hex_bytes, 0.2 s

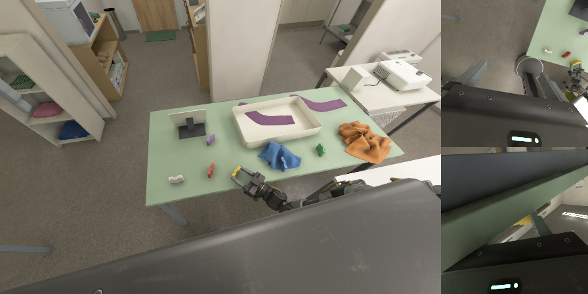R 83 731 337, -79 3 61, -62 0 -79, 61. L -494 247 260, 0 100 0, 97 0 24, 110. Base. Head -14 56. Camera 1545, 0 83 56, 100 0 0

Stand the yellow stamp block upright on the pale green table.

8008008008008008003C8800800800800800800000800800800800800
